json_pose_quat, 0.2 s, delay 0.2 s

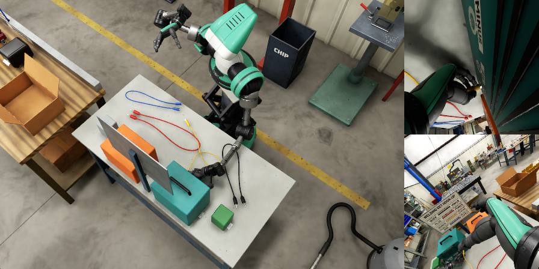R 378 -55 617, 39 85 -36, 91 -41 4, 96, tips 15 -12 123, 21 106 124, 4 106 125, -13 107 122, -28 104 102. L 557 379 58, 72 -69 -9, 4 -8 100, 9, tips 11 -35 124, 23 -57 124, 1 -60 124, -10 -43 56, -22 -42 51. Base. Camera 877 1104 1936, -25 -42 -87, -85 53 -1
{"right": {"position": [0.378, -0.055, 0.617], "rotation": [0.295, -0.686, -0.457, -0.482], "gripper": 0.096, "thumb": [0.015, -0.012, 0.123], "index": [0.021, 0.106, 0.124], "middle": [0.004, 0.106, 0.125], "ring": [-0.013, 0.107, 0.122], "little": [-0.028, 0.104, 0.102]}, "left": {"position": [0.557, 0.379, 0.058], "rotation": [0.618, 0.683, 0.279, 0.272], "gripper": 0.009, "thumb": [0.011, -0.035, 0.124], "index": [0.023, -0.057, 0.124], "middle": [0.001, -0.060, 0.124], "ring": [-0.010, -0.043, 0.056], "little": [-0.022, -0.042, 0.051]}, "base": [0.000, 0.000, 0.000]}

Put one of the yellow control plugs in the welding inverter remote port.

{"right": {"position": [0.379, -0.055, 0.616], "rotation": [0.296, -0.687, -0.457, -0.482]}, "left": {"position": [0.569, 0.383, 0.061], "rotation": [0.618, 0.681, 0.279, 0.276], "gripper": 0.000, "thumb": [0.021, -0.074, 0.103], "index": [0.020, -0.041, 0.117], "middle": [0.005, -0.040, 0.113], "ring": [-0.011, -0.043, 0.056]}}
